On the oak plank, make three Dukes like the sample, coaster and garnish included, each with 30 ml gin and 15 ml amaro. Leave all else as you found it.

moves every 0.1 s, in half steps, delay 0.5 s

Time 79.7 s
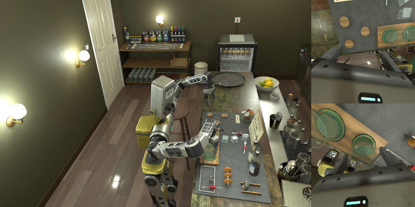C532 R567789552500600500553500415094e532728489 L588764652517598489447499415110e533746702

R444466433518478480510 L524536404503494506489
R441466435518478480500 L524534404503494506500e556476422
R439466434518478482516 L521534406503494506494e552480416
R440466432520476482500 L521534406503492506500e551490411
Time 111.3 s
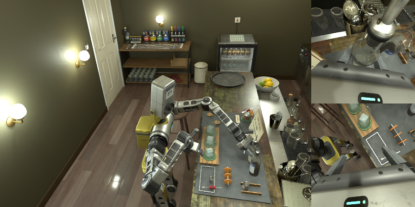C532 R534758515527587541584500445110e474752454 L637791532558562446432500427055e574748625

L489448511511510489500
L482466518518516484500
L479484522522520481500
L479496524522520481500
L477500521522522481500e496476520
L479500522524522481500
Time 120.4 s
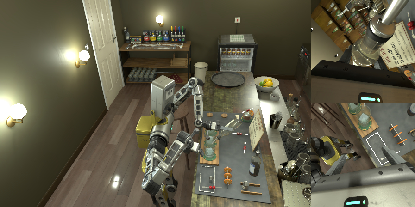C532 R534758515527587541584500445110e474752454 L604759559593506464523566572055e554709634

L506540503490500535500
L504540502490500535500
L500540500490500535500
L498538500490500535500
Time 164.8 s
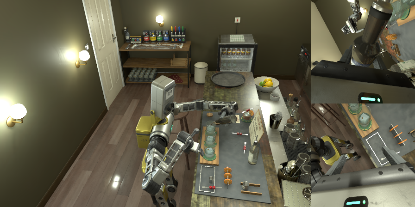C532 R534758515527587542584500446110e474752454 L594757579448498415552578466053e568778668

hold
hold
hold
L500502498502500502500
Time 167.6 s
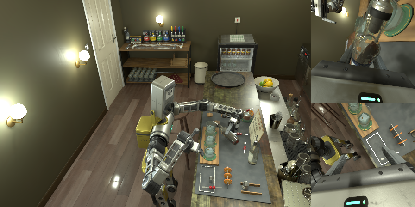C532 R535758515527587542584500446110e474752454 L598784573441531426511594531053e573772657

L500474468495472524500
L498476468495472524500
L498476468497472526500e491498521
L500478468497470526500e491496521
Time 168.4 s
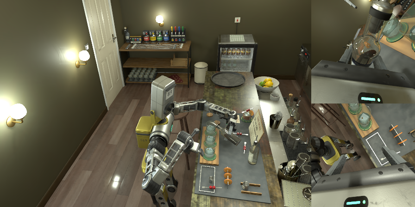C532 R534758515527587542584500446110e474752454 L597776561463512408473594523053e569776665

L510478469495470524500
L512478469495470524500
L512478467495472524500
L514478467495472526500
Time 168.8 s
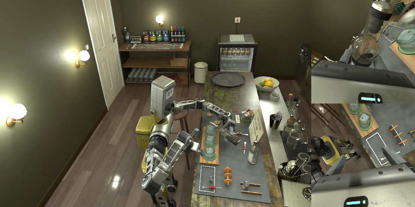C532 R534758515527587542584500446110e474752454 L597771554482504402452587512053e568775668

L518478468495472526500
L520480468497472524500
L522480466497470524500
L524480467495470524500
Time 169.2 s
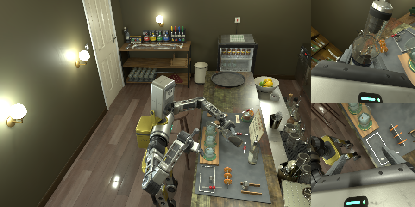C532 R534758515527587542584500446110e474752454 L599767547504499400436577497053e569772668

L526482467495472524500
L530482467497472524500
L528482469497472522500
L516488482498482514500
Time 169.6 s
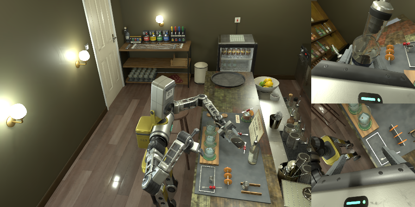C532 R534758515527587542584500446110e474752454 L603762540524499403425563480053e571763663

L505494495
R500500502
hold
L500498500
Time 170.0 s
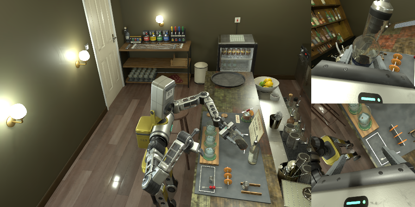C532 R535758515527587542584500446110e474752454 L609759533545503411421548462053e574752653

hold
L509494493497494506500
L523488479496482516500
L530484465495474522500
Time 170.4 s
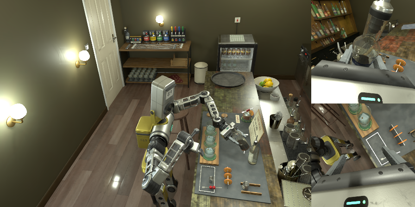C532 R535758515527587542584500446110e474752454 L611757530551505414421543455053e574748649

L535482464497472524500e494458431
L536482466497472524500e490460430
L538482468495470524500e486466428
L536484466495470526500
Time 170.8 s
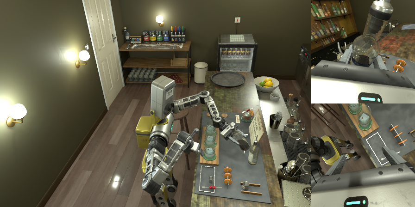C532 R534758515527587542584500446110e474752454 L612757530553505415421541454053e574748648

L536482466495472526500
L536486466495472524500
L536494468497472524500
L532512468497472524500
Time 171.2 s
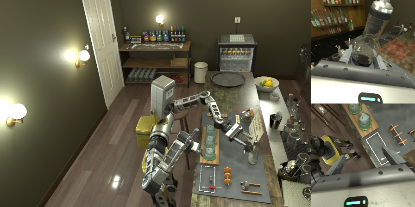C532 R534758515527587542584500446110e474752454 L619753523567513427426527438053e573741634

L530538469495474522500
L521570478496482516500
L511594491499490508500e499542474
L504606498e507542495
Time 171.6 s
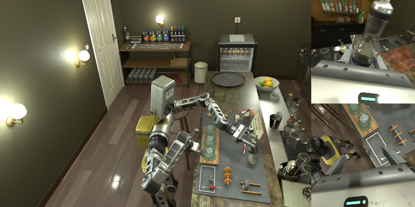C532 R534758515527587542584500446110e474752454 L628751515578525442438511422053e569737618

L500608500
L500598500
L500578500
L498554502
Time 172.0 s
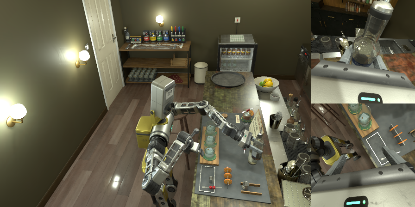C532 R534758515527587542584500446110e474752454 L634758509582536456452500412053e565742602

L498534502
L500518502
L500508500
L500502500
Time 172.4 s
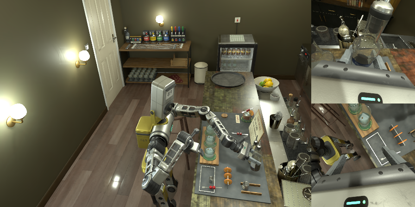C532 R534758515527587542584500446110e474752454 L634781509582537457454500411053e566752601

hold
L498500500500500500524
hold
hold
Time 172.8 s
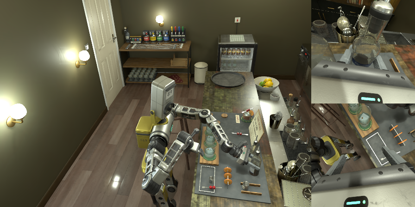C532 R534758515527587542584500446110e474752454 L634790509582537457454500411053e567758600

hold
hold
hold
R519510494499514506500 L476490513e510480519
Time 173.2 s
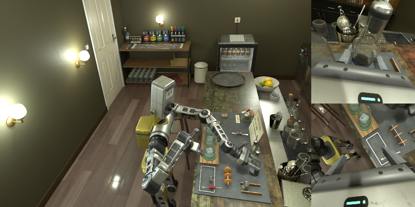C532 R534758515527587542584500446110e474752454 L634790509582537457454500411070e567758600

R539520491497526512493 L453476527e517462540
R550526490494532513500 L439454535e516448548
R552526488492534513487 L439440539e512444550
R552528486494536515500 L454428549503500504500e509440557
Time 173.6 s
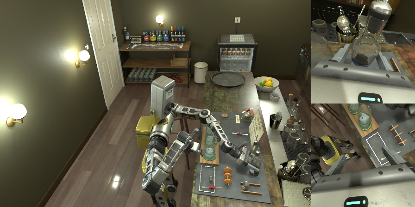C532 R534758515527587542584500446110e474752454 L634790509582537457454500411077e567758600

R552528488494536515492 L472428563507502511511e508442567
R552526488494534513500 L482450584508502515500e508450584
R552526488494534513493 L478476602510502519520e507460597
R552526488492534515500 L475490612512502520500e502468603
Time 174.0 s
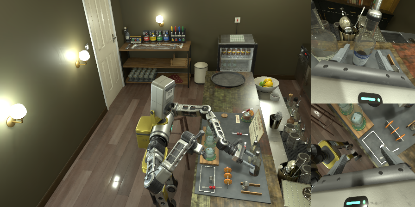C532 R541762513527590536575504434103e478749454 L626785513582537457453500411077e569751607

R550526488492534515493 L474494614512502520511
R550526488494534513500e544478517 L476494614514500522500
R550526486494534513492e544478519 L476494614514500522500
R550526486494534513500 L475494612512502520500
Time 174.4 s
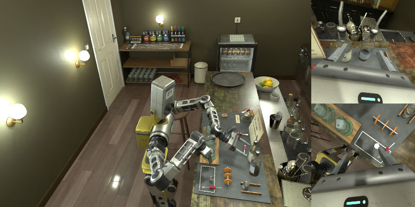C532 R552768511524594525555508417088e487745456 L618772526579543457453500412088e571739622

R550526490494536513496 L474496614512502520500
R550526490492536515500 L474496614514502522500e465498594
R548524488492534515500 L474494614514502522500e459500592
R548526488494532513500 L472494614512502522500e458510586
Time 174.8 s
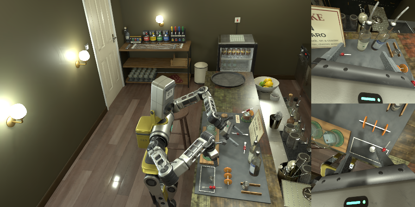C532 R563774508519597515531509405074e497740459 L613770550572558461452501412110e570734644

R546524489495532511500 L472494614512502522500e454516581
R535518494495524509500 L474494616514502522500e451516575
R523512497497516506500 L474492616514502522500
R510506497500508504500 L472492614512502520500
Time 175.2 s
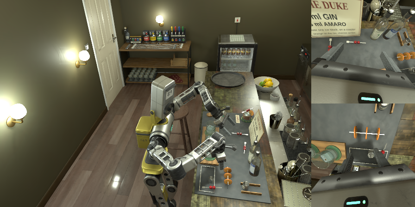C532 R574779506510599506504506400062e508737464 L607769574562571465450501413110e564733665

R504502497500504502500 L472492614512502520500
R502500498 L472494616514502522500
L472492616514502522500
L472492616514502522500
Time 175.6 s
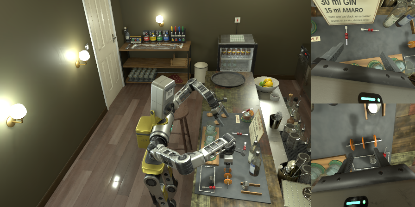C532 R583784504502600501482501402062e518736470 L601767598550582471449501414110e554736682

L474492614512502520500
L476492604510502517500
L477492588510502517500e470508519
L485496561509500513500e481500510
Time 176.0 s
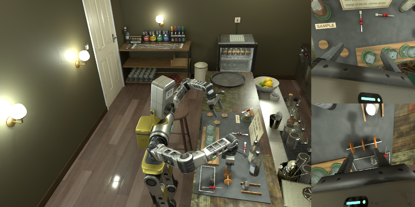C532 R585785503499600500477500403062e520736472 L595766622537590478448501415110e544742694

R500500500 L492498535505500507500e491504505
L496500518
L499498510
hold
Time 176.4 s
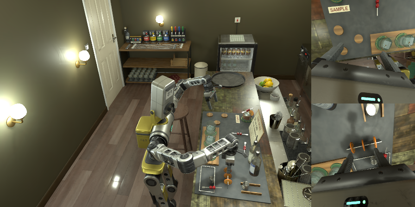C532 R585785503500600500477500403062e520736472 L590764646524596485446500416110e536748701

hold
hold
R500522498500500500464
R502546496500498500500
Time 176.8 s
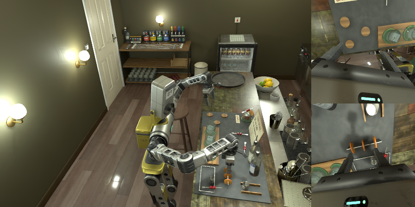C532 R585785503500600500477500403062e520736472 L587763655518598488446500416110e533748703

R500556496
R500552498
R500538500
R500524500
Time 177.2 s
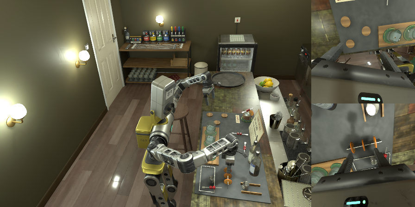C532 R585785503500600500477500403062e520736472 L587763655518598488446500416110e533749703

R500512498
R500506498
R500502500
hold
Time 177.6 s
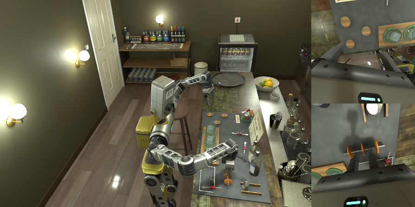C532 R585795502500600500478500402026e521740470 L587763655518598488446500416110e533748703

R500500500500500500488
R500500500
hold
hold
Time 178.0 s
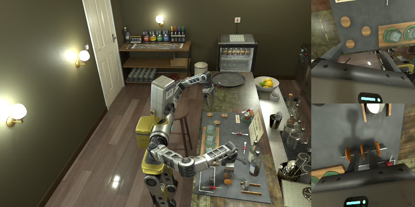C532 R585799502500600500478500402026e521742470 L587763655518598488446500416110e533748703

hold
hold
R500500500500500500496
hold
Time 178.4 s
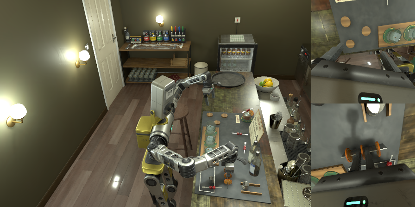C532 R585799502500600500478500402014e521742470 L587763655518598488446500416110e533748703

R500500500500500500497
hold
R500500500500500500497
hold
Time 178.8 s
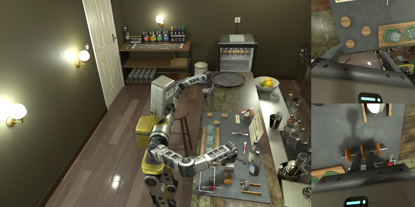C532 R585799502500600500478500402014e521742470 L587763655518598488446500416110e533748703

hold
R500500500500500500505
hold
hold
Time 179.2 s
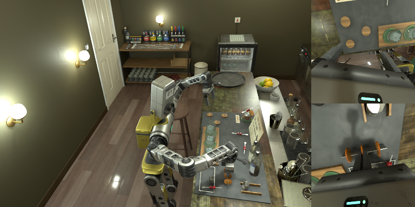C532 R585799502500600500478500402004e521742470 L587763655518598488446500416110e533748703

hold
hold
R500472500e496482503
R500440502e499470510
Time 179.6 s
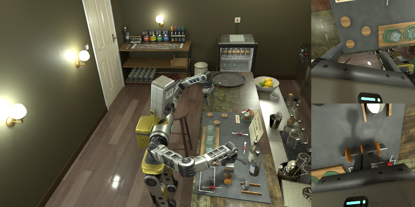C532 R585799502500600500478500402003e521742470 L587763655518598488446500416110e533748703

R500412514498504500500e500462516
R498404530500510500500e505458523
R497424556500522500500
R496452584500534500500
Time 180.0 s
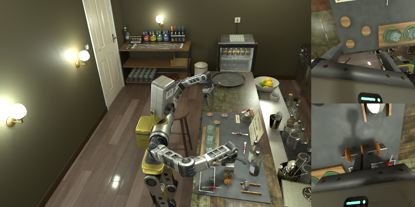C532 R585799502500600500478500402004e521742470 L587763655518598488446500416110e533748703

R494478598500538500500
R496490602500538500500e529472548
R496496600500540500500e528472552
R496496600500540500500e530474556
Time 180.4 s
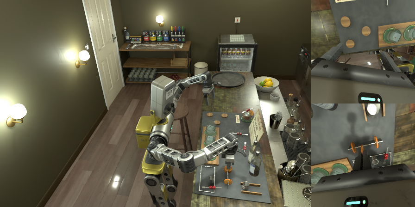C532 R585782505500600500475500403004e521734473 L587763655518598488446500416110e533748703

R496496600502540500500e529478558
R496494600502540498500e527478562
R494494600500538498500e524480565
R494496600500538500500e524480571
